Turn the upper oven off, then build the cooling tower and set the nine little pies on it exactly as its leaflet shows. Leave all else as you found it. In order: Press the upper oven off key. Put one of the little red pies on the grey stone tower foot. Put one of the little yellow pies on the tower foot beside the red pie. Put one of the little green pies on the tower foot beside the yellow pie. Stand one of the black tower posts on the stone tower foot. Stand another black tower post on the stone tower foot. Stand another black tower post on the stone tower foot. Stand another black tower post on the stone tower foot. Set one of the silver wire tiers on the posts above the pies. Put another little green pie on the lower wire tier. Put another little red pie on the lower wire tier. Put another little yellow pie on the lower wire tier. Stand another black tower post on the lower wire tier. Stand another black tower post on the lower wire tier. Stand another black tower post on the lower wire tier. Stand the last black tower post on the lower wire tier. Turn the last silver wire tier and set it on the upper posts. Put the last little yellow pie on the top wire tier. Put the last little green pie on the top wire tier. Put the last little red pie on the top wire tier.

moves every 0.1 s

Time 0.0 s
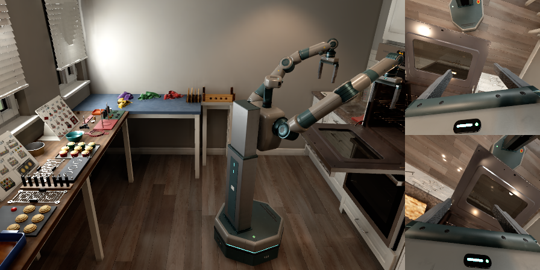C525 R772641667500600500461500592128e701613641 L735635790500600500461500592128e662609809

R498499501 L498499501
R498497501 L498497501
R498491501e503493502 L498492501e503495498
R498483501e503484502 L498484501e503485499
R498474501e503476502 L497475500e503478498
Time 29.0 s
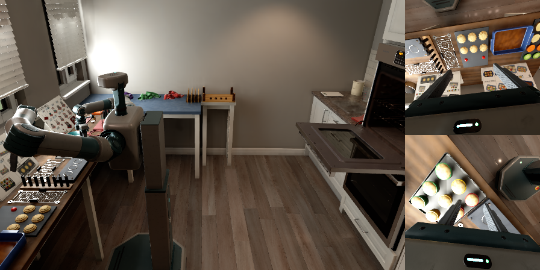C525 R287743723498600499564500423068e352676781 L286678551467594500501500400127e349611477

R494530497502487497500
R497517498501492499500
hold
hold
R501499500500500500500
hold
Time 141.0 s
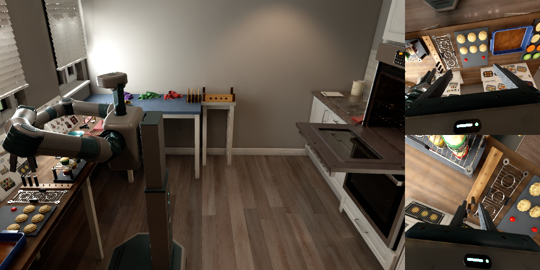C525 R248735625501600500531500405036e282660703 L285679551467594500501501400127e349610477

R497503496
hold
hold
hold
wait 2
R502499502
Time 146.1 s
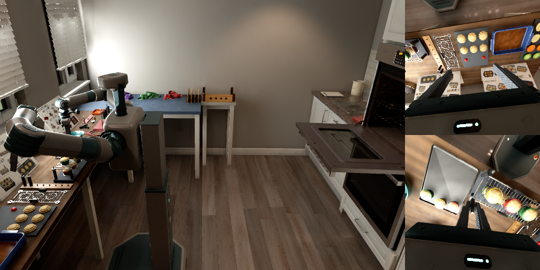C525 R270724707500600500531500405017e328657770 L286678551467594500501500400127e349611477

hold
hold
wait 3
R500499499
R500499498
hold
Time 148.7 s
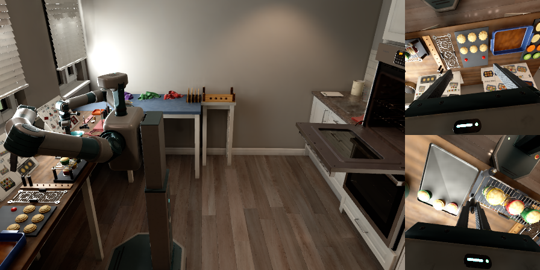C525 R270728707500600500531500405017e327658770 L286678551467594500501500400127e349611477

R501505500
R501503500
hold
hold
R501500500500500500513
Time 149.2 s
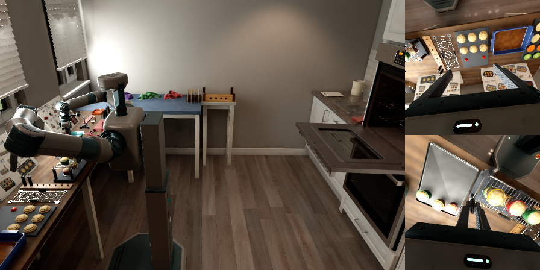C525 R270730707500600500531500405017e327659770 L286678551467594500501500400127e349611477

hold
hold
hold
R501494500
R501484500
R501470498
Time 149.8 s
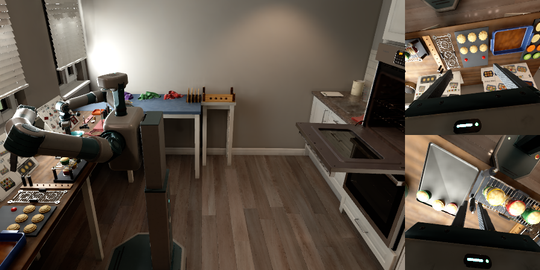C525 R270728707500600500531500405030e328659770 L286678551467594500501500400127e349611477

R499456495e496480496
R497449488
R493451479
R488461466
R483475453
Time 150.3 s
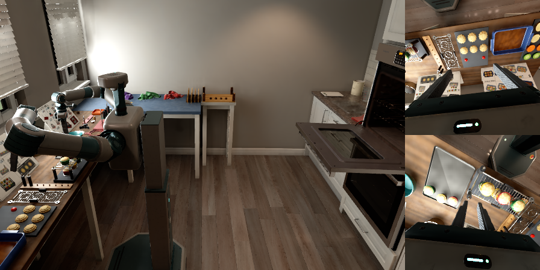C525 R268711701499600500531500405030e323650766 L286678551467594500501500400127e349611477

R478488443
R476499437e452492454
R475508435500500500506e453496451
R476515435e454500447
R476519436e458506448
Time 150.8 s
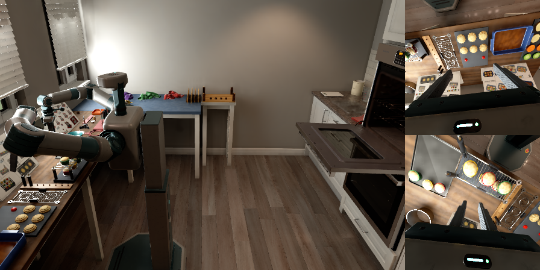C525 R258710676500600500531500405036e304647747 L286678551467594500501500400127e349610477

R476522437e461510447
R476525438e464512446
R477528439e466514443
R477530439e469517442
R477531440e473517442
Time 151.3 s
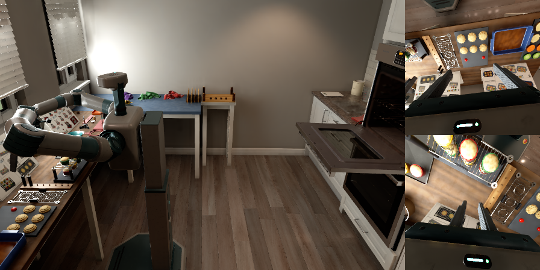C525 R248721650501600501531500405036e289651724 L286678551467594500501500400127e349610477

R478532441
R478532444
R481529451
R485524461
R490516474
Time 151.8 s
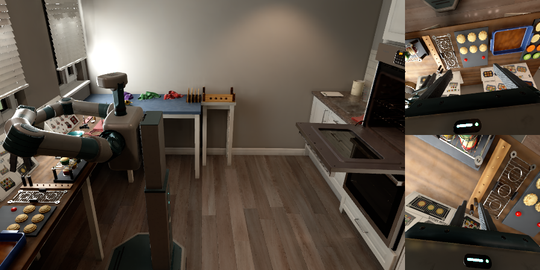C525 R239733628501600500531500405036e281659701 L285679551467594500501501400127e349610477

R495509487
hold
hold
hold
hold
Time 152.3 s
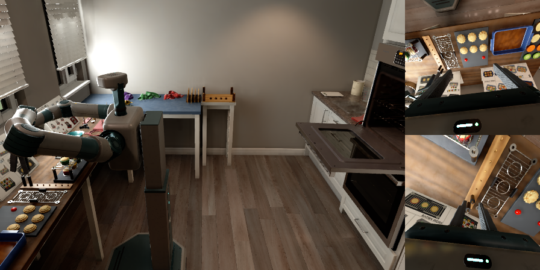C525 R238736624500600500531500405036e281661698 L286678551467594500501500400127e349610477

hold
hold
hold
R501499502
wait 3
R501509502
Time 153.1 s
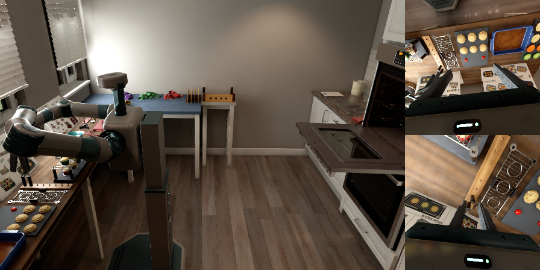C525 R238736624500600500531500405036e281661698 L286678551467594500501501400127e349610477

R501519502
R501531502
R501535502e499520495
R501534501e499518494
R501528501
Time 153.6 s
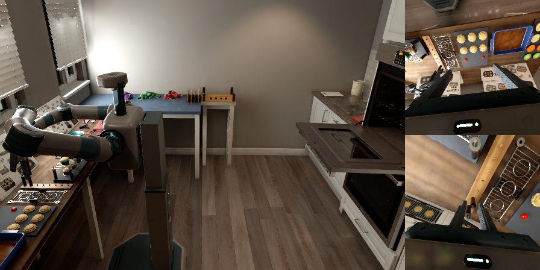C525 R238747625500600500531500405036e281667697 L286678551467594500501501400127e349610477

R502519501
hold
R501502501
R501499501500500500464
R501499501
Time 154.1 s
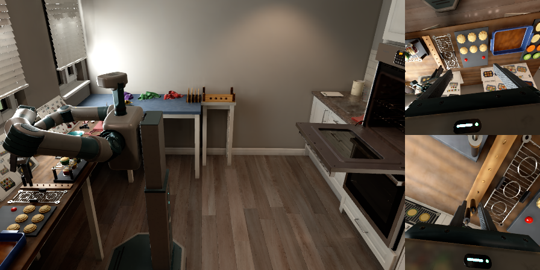C525 R238752625500600500531500405034e281670697 L286678551467594500501501400127e349610477

R501499501
hold
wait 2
R501490501
R501479501
R505466502
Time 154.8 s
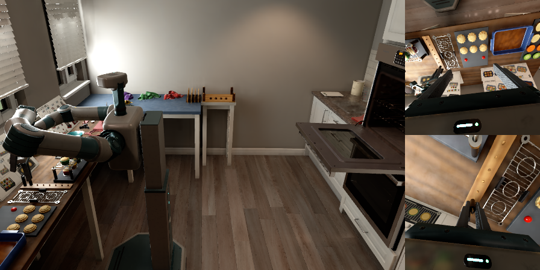C525 R238750624500600500531500405017e281668697 L285679551467594500501501400127e349610477

R512458504
R527456507
R540456511e506473525
R553462514e509474532
R561467516e510477532
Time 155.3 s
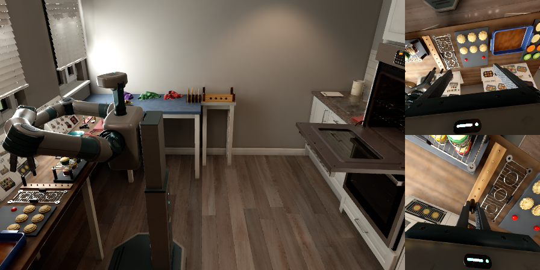C525 R249733627499600500531500405017e282658706 L286678551467594500501501400127e349610477

R565473517e511482532
R568477517e511485529
R569482518e511487527
R570486518e511488526
R568490518
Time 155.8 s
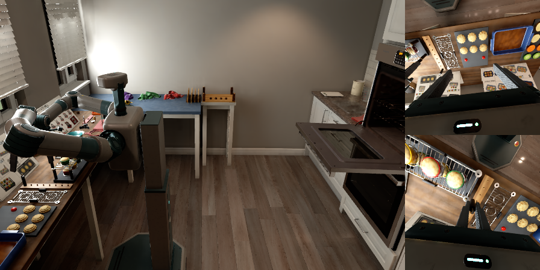C525 R275724634499600500531500405017e287651719 L286678551467594500501501400127e349611477

R564495516
R552500513
R538504510
R522505506
R511503503
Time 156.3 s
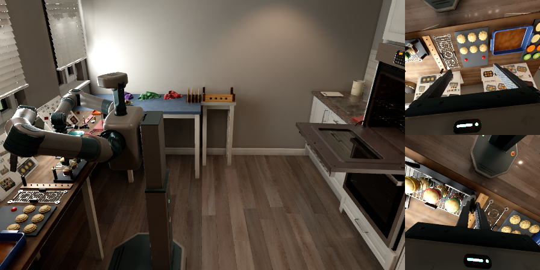C525 R295724639499600500531500405017e289650724 L286678551467594500501501400127e349611477

hold
hold
hold
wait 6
R501501500
R501502500
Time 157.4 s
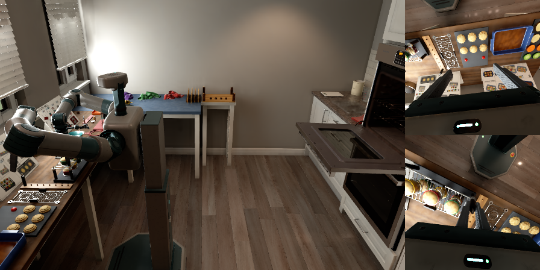C525 R295724639500600500531500405017e289650724 L286678551467594500501501400127e349610477

R501504500
R501504500
R501505500
R501505500
R501505501
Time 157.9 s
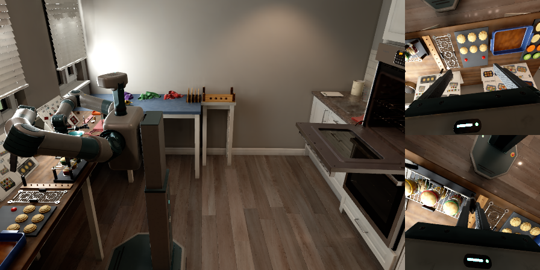C525 R295726639500600500531500405017e289652723 L286678551467594500501501400127e349610477

R501505501
R501505501
R501506501
R501506501
R501505501
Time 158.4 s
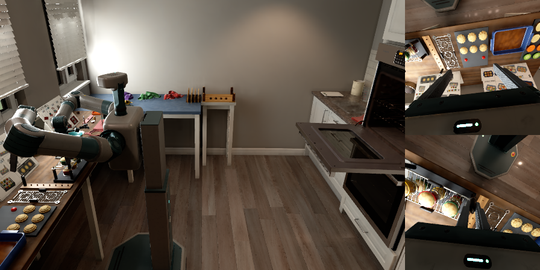C525 R295729639500600500531500405017e289653723 L286678551467594500501501400127e349610477

R501503501
hold
hold
R501501501500500500513
hold
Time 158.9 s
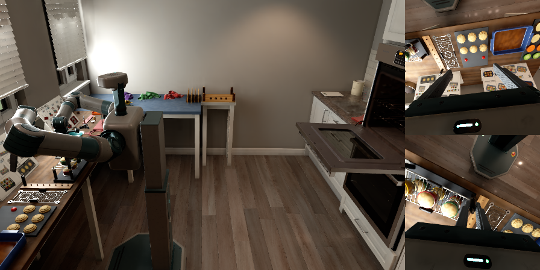C525 R295730639500600500531500405030e289654723 L286678551467594500501501400127e349610477

R501500500
hold
R502494500
R501484501
R500474501
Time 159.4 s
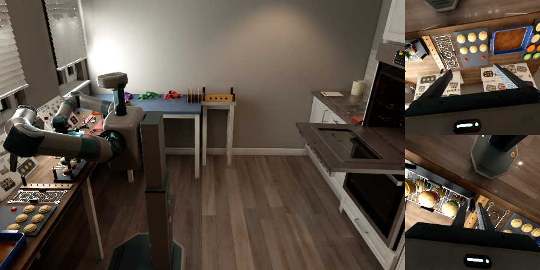C525 R295727639500600500531500405030e289653723 L286678551467594500501501400127e349610477

R497468500
R489468498
R476475495
R461485492
R447496489
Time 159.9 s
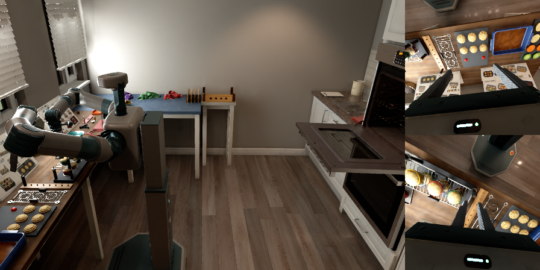C525 R286717637500600500531500405030e289647722 L286678551467594500501501400127e349610477

R439505488500500500506e491508481
R435512488e490511479
R434517487e489514476
R434520487e488515471
R434522487
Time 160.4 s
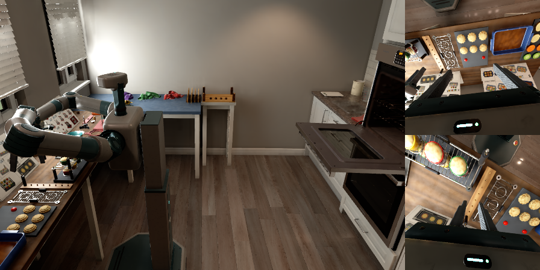C525 R259723631502600500531500405036e285651713 L286678551467594500501500400127e349610477

R435525488
R437526488
R439526488
R446523490
R457519492
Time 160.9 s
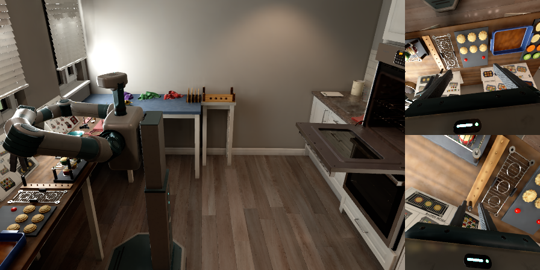C525 R234733625502600500531500405036e281659698 L285679551467594500501500400127e349610477

R470513495
R484507498
hold
hold
R500500501
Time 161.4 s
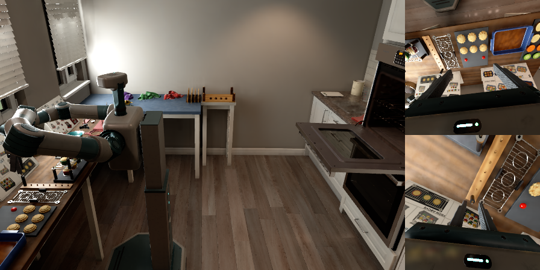C525 R229736624501600500531500405036e280662692 L286678551467594500501501400127e349610477

hold
R501499501500500501500
R501499501
hold
R501499501
R501500501
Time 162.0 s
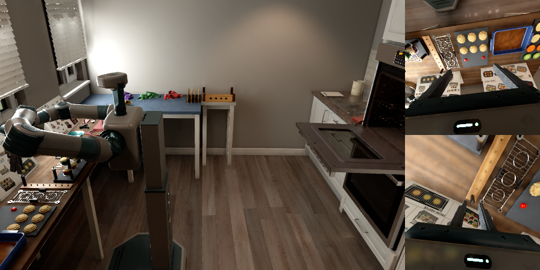C525 R228736624500600500531500405036e280662692 L286678551467594500501501400127e349610477

R501508501e500503497
R501518501
R501528501
R501535501499499500500
R501534501
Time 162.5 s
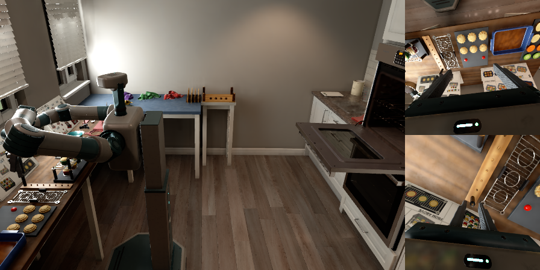C525 R228744624500600500531500405036e280666692 L286678551467594500501501400127e349611477

R501530501
R501519501
hold
hold
R502500501500500500464
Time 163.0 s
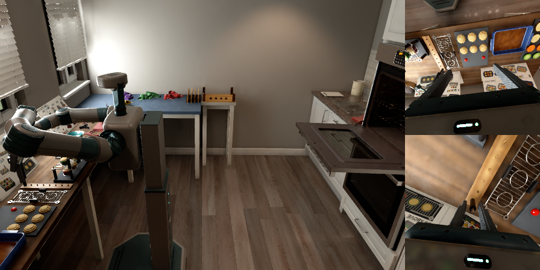C525 R228752624500600500532500405036e280671691 L286678551467594500501501400127e349610477

hold
R501499501
hold
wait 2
R501490501
R502480501
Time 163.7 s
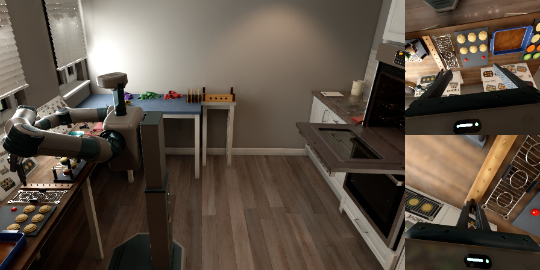C525 R228752624500600500532500405017e280671691 L286678551467594500501501400127e349611477

R505466502e500479504 Le498500500
R511457504
R522452508
R535453512
R547458517
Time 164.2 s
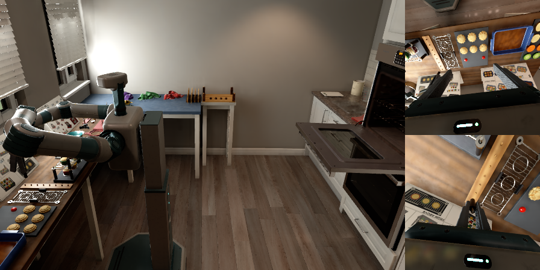C525 R234736626499600500532500405017e281661698 L286679551467594500501501400127e349610477

R555464520e510477539
R560471522e512479540
R563477522
R562483521
R558490520
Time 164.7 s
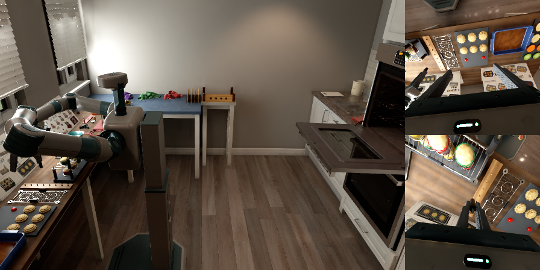C525 R257724634499600500532500405017e286653715 L286678551467594500501501400127e349611477

R547497516
R534503512
R520505507
hold
hold
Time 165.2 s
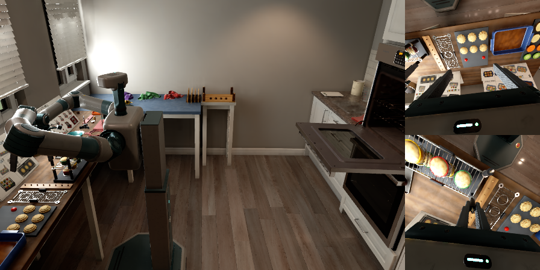C525 R270724639500600500532500405017e288653722 L286678551467594500501501400127e349610477

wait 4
R501499501
hold
hold
hold
R500500501
R500502502
R500504502
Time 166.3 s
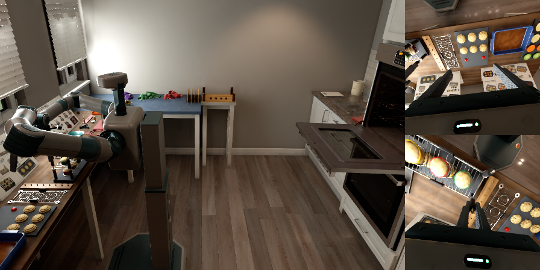C525 R270725639500600500532500405017e288653722 L286678551467594500501501400127e349610477

R500505502
R500506501
R501506501
R501506501
R501506501
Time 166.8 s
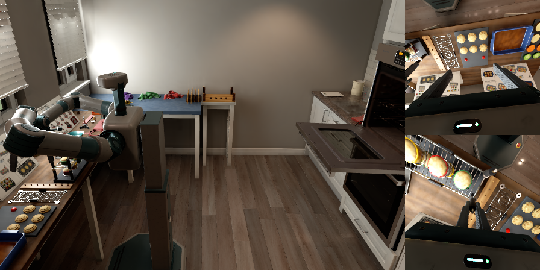C525 R270728639500600500532500405017e288655722 L286678551467594500501501400127e349610477

R501506501
R501506501
R501504501
hold
hold
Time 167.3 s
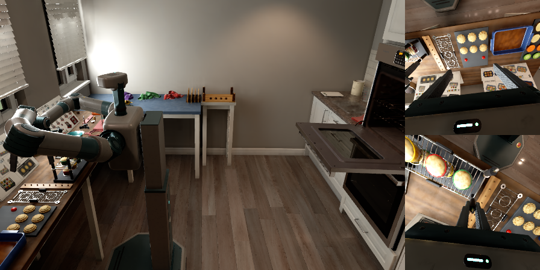C525 R270730639500600500532500405017e288656722 L286678551467594500501501400127e349610477

R501500501500500501513
hold
hold
hold
R501498501
R501489500
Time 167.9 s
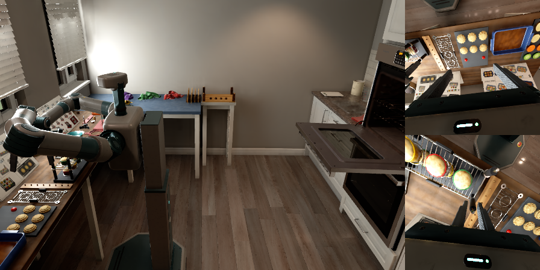C525 R270730639500600500532500405030e288656722 L286678551467594500501501400127e349610477

R501478500
R501464500500501499500
R502456499500502498500
R500458493500503498500
R498468484501504497500
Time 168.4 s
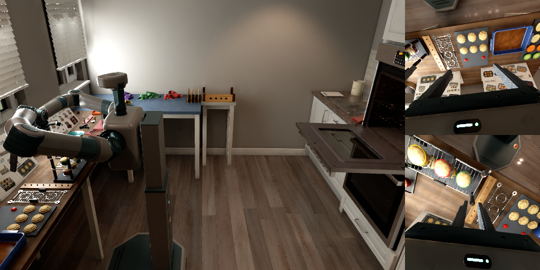C525 R270717638501600499530499405030e288649722 L286678551467594500501501400127e349610477

R495485471501505496500
R492501458501507494540e484500454
R489517449501509493540e482509445
R488528445501510493540
R489538446501510492540
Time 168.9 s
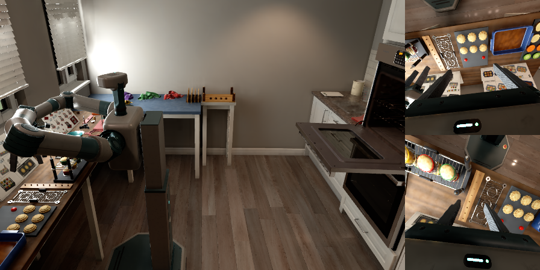C525 R266718622510600501520499402071e283649703 L286679551467594500501500400127e349610477

R490544448501510492540
R491550453501510493518
R492554457501511493500
R494557466501510494500
R496558476501509494500e501541465
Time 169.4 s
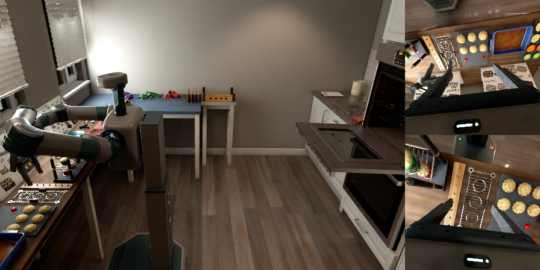C525 R262735603521598501507500400119e279664680 L286678551467594500501500400127e349610477

R498551486500507496500e502532478
R499541494e502525487
R500525499
hold
R501504501
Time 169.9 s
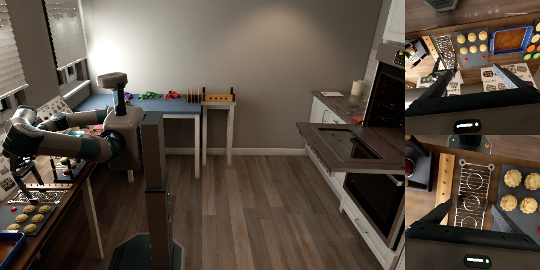C525 R261753598526597500500500400119e280674675 L286678551467594500501501400127e349610477

hold
hold
hold
R502506502
R503513503
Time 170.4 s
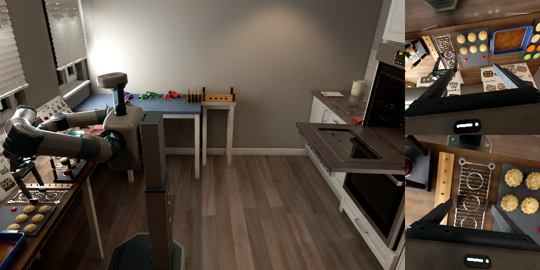C525 R261755598525597500500500400119e280674675 L286678551467594500501501400127e349610477

R504517503
R503517502
R502511501
R501506501
hold
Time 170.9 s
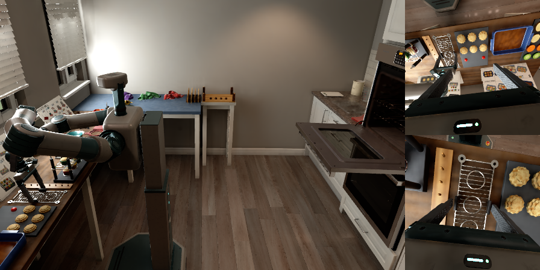C525 R262760599526597500499500400119e280678675 L286678551467594500501501400127e349610477

R501500501500500500475
hold
hold
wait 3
R501489501
R501478501
